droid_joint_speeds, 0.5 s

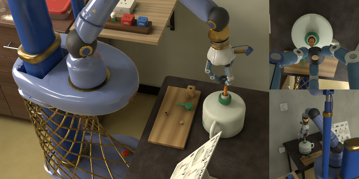R joints -54 33 -48 98 31 54 93, 535 164 247, 13 4 -99, -14 -99 -6, 26, tips 0 -20 146, 20 11 145, -18 10 146. Torso joints 503. Base. Camera 932 -885 1328, -42 56 -71, 85 53 -9

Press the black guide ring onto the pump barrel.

[0.11, 0.17, 0.04, -0.31, -0.03, 0.34, 0.09, 0.92, 0.000, 0.000, 0.000, 0.000, 0.000, 0.000, 0.000, 0.000, 0.000, 0.000, 0.000, 0.000, 0.000]
